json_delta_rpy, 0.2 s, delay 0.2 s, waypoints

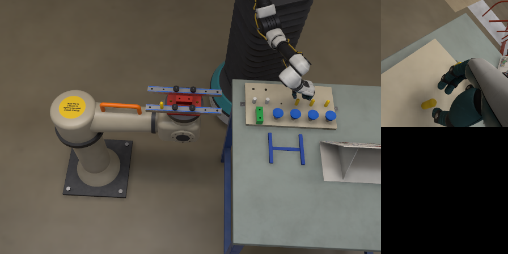R 551 -101 941, 0 0 -100, 9 100 0, 31, tips 14 24 124, 24 70 125, 6 70 125, -10 40 66, -21 40 59. Base. Camera 1363 -917 2524, -45 16 -88, 30 95 2

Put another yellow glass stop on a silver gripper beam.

{"arm": {"position": {"x": -0.7, "y": -1.3, "z": -6.3}, "rotation": {"roll": 0.1, "pitch": 0.2, "yaw": -0.2}, "thumb": {"thumb_x": 0.1, "thumb_y": -0.3, "thumb_z": 0.0}, "index": {"index_x": 0.0, "index_y": -0.8, "index_z": 0.0}, "middle": {"middle_x": -0.1, "middle_y": -1.8, "middle_z": -0.1}, "ring": {"ring_x": -0.1, "ring_y": 0.0, "ring_z": -0.7}, "little": {"little_x": -0.7, "little_y": 0.1, "little_z": -0.6}}, "base": {"forward": 0.0, "left": -0.1, "turn_left": 0.0}}
